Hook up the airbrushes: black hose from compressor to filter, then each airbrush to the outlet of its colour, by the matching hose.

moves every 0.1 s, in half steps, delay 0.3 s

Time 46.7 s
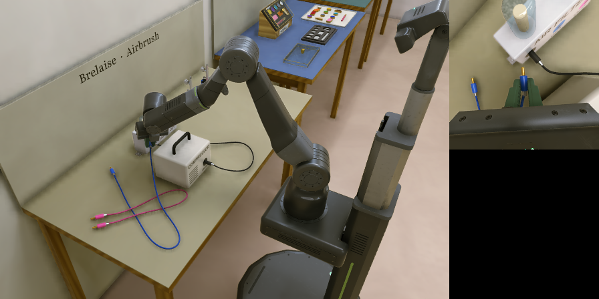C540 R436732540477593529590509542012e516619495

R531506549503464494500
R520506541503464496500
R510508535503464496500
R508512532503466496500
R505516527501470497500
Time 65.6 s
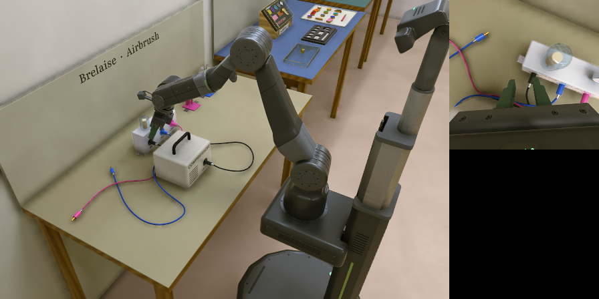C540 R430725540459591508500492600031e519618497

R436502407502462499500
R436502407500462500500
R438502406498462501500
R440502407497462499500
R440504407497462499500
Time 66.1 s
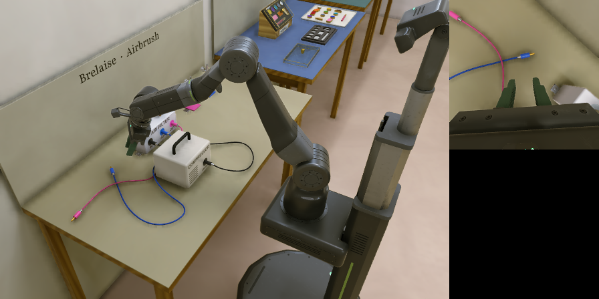C540 R413726515459591496466489594031e510623490

R441504409496462500500
R444506410495460498500
R449510414494460497500
R452516419492462498500
R455524426492464498500
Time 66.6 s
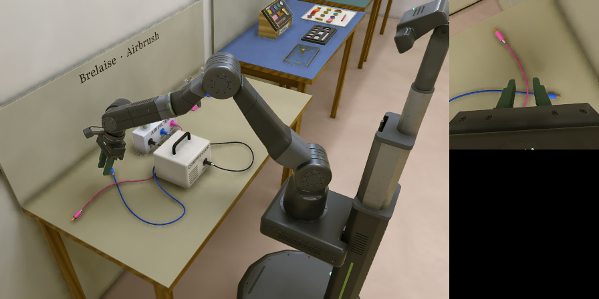C540 R396727490465592481436491576031e497633483

R459532433492464498500
R468538445492468498500
R477542458495474498500
R488538474497484499500
R496532489497494499500
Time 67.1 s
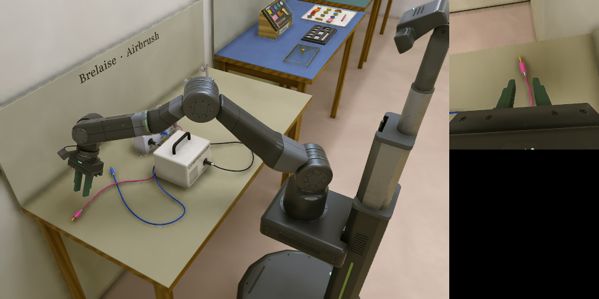C540 R383734469478591465413498550031e483651478

R501518497
hold
hold
hold
hold
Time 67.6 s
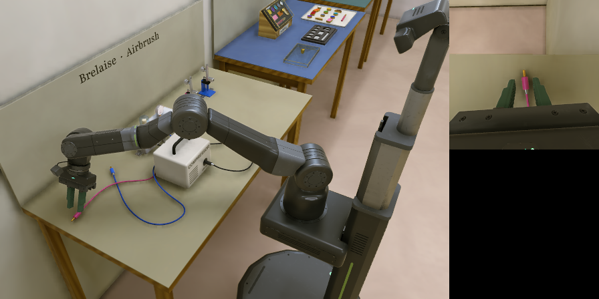C540 R381742464483590460409500541031e479658477

hold
R504498503
hold
R504496503
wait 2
R501512502500496500500
R500524500501492502500
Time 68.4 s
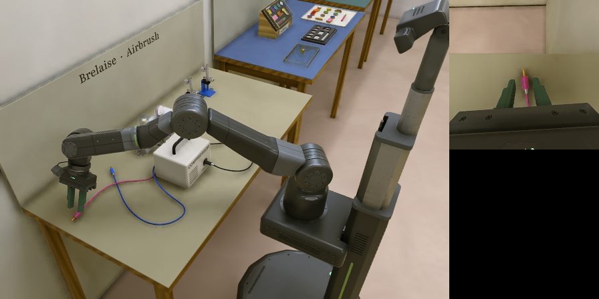C540 R381742465482590460409500541031e479658477

R500528500
R503522501498496501500
R503518501
R503512501
R502504499
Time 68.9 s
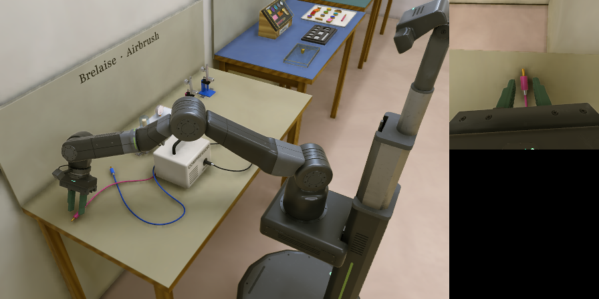C540 R380747464483590460407500538031e477661477

hold
R503498501500500500469
hold
hold
hold
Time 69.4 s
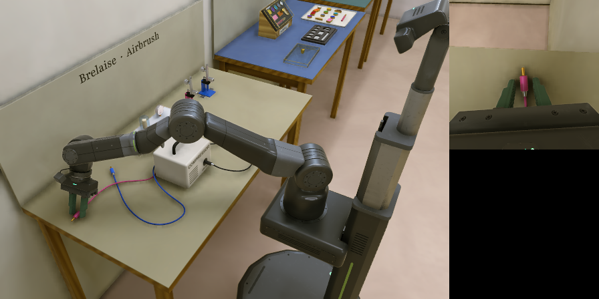C540 R380750465484590459407500537031e477662478

hold
hold
hold
hold
R504482503
R504468507501502502500
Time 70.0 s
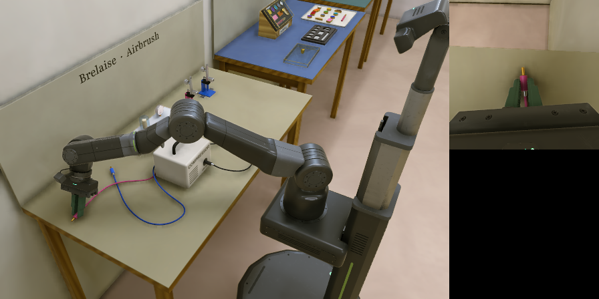C540 R380750465484590459407500537011e477662478

R509454520501506502500
R515448535503514501500
R523442556504528503500
R532444567505542504500
R536450569504552503500
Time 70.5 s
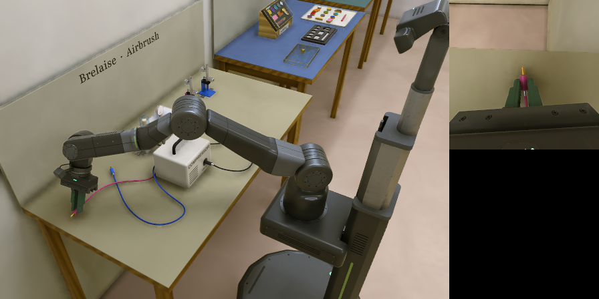C540 R381743467482590460408499540011e480656479

R535460565505556502500
R534472559507558501500
R535478556504558500500
R534484554504558500500
R534490554504558500500
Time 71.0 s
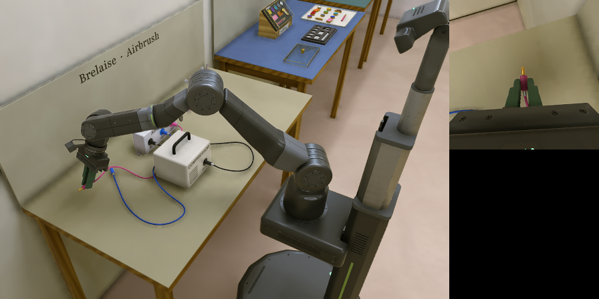C540 R389731484466591475434495575011e494637482

R535496552504558500500
R534498550504558500500
R535500547504560498500
R537502546504560498500
R537504548504558498500
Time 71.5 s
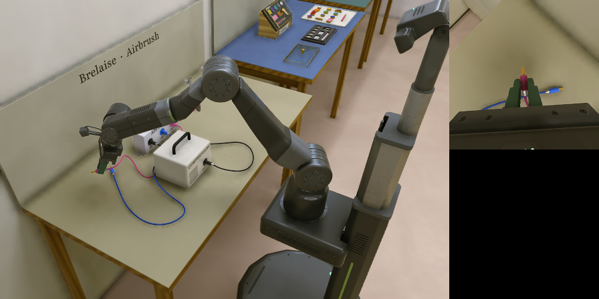C540 R398728499459591500481492598011e502629482

R540504549504558498500
R543504549501560497500
R544504551502560499500
R550504555502560499500
R556500556502558499500
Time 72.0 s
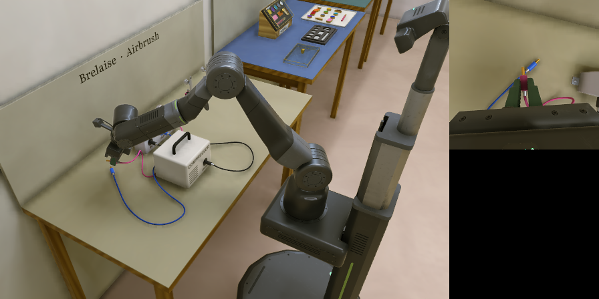C540 R407729511467592523534489593011e504627482

R566496562501556497500
R574494569502552499500
R580494575502538499500
R578494576500522500500
R574494581501510502500
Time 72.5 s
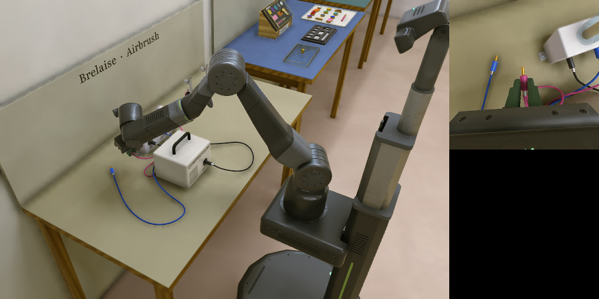C540 R422730527485592537577487563011e506626487

R570494583
R565496585501498502500
R560498588500498504500
R559500591500498504500
R558498589500496504500
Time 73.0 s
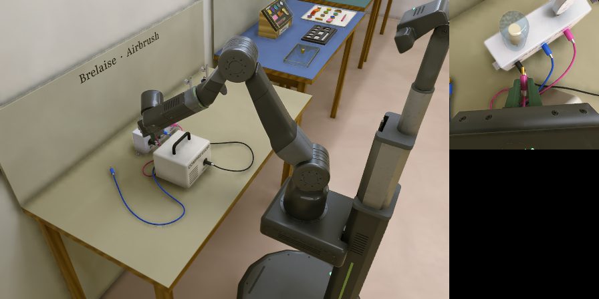C540 R441728548490591539585488551011e516620496

R558498589500496504500
R558498589500496504500
R556496590500494504500
R556496590500494504500
R553496589500490504500
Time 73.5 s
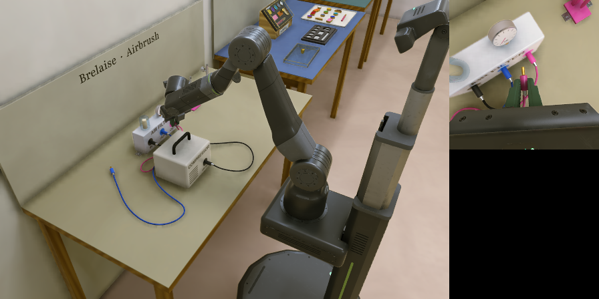C540 R456729572485591538584491554011e523618507

R553496589500484504500
R552494588500472504500
R552494588498462505500
R549496585497458504500
R547498582499458503500
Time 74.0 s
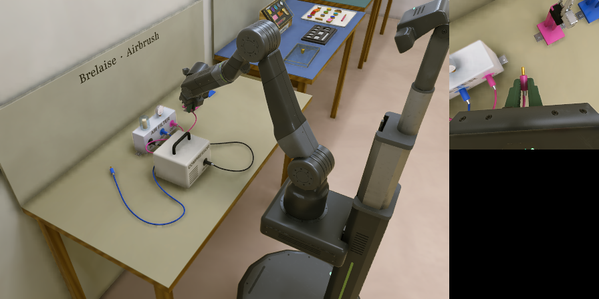C540 R471728596477590536578496563012e530619519

R538500570499466503500
R530504559499476503500
R514510542500486500500
R503514526500494500500
R497510511
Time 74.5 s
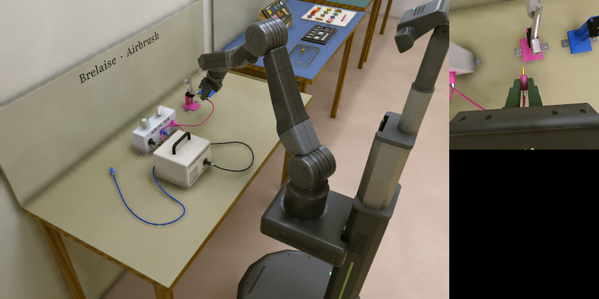C540 R482728618463590523553500585012e536624535

hold
hold
hold
hold
hold
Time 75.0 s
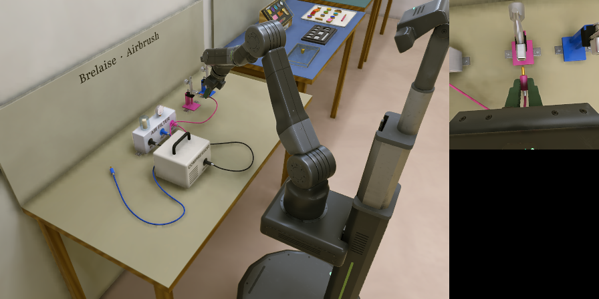C540 R483731623462590522549500587012e535627538

R500498496
R499498494
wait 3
R499498498
R496498502498500496500
R495498503496500493500
R493500504
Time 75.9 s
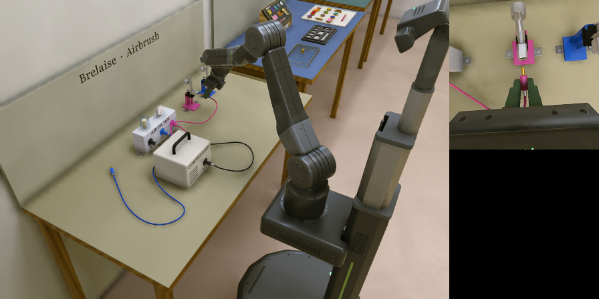C540 R483731623462590522549500587012e535626538

R493498504498500496500
R492498502
R490496503
R490498503
R493498504
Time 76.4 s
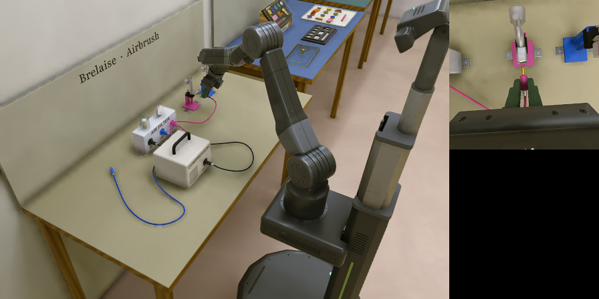C540 R481731624466592519549500587012e533629540

R492498502
R490498503501500502500
R487498505
R487498505
R487498505
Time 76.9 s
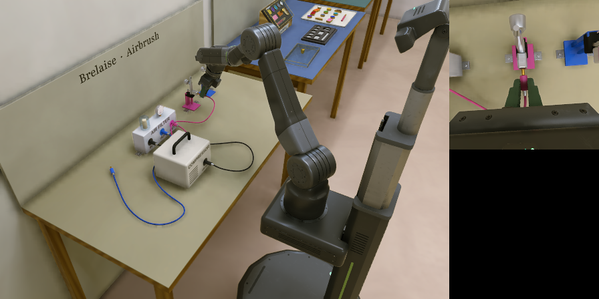C540 R479731626466592519549500587012e531630541

R485498506504500503500
R482498510
R481498511503500505500
R481498511
R478498510
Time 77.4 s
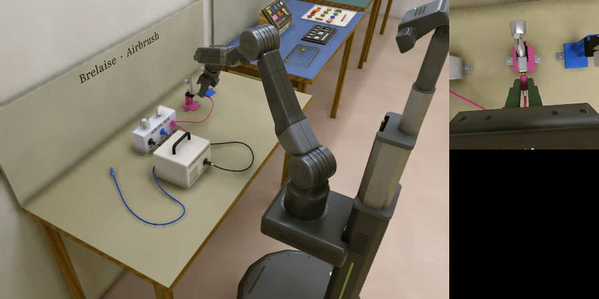C540 R477731626466592519549500587012e530631542

R477498512505500504500
hold
R477498512
hold
hold
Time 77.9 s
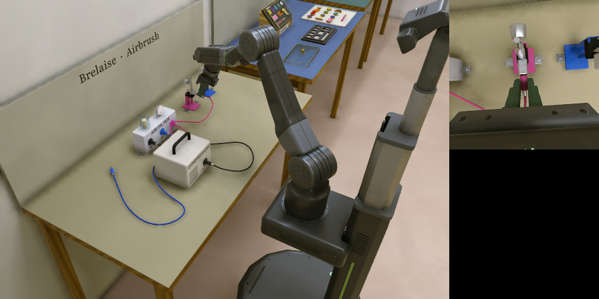C540 R477731627466592518549501587012e530632542

R482498510
R489498506
R496498502504500503500
R501498497
R503498496501500502500
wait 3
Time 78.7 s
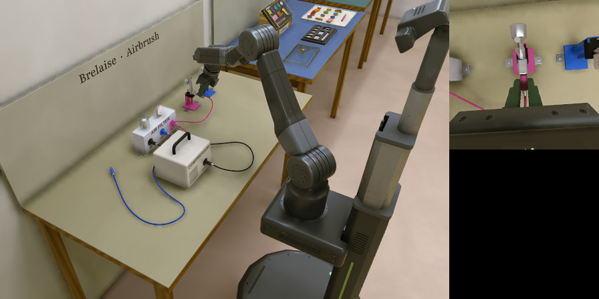C540 R477731627466592520549500587012e530631541

hold
R503498496500500500516
hold
hold
hold
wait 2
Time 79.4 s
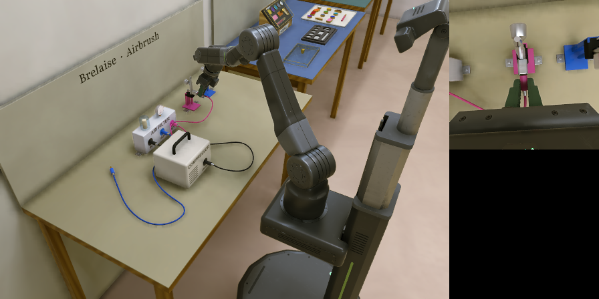C540 R477731627465592519549500587014e531631541

hold
hold
R504482495
R505468493500500500503
R497458479500502500500
R483456461500504500500
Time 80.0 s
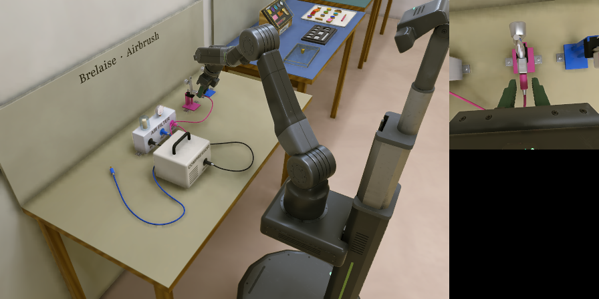C540 R477730627465592519549500587028e531630541

R465458439502506499500
R453462426500510500500
R443466417501510502500
R441468416501510502500
R441470416499510503500
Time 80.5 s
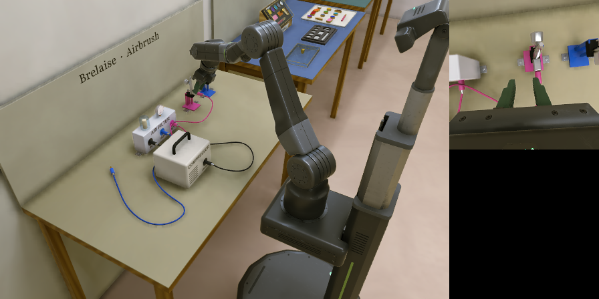C540 R471719615466592521553500585031e532623530

R441470416499510503500
R440472414499510503500
R438474415497508504500
R438478415497508504500
R438480415497510504500
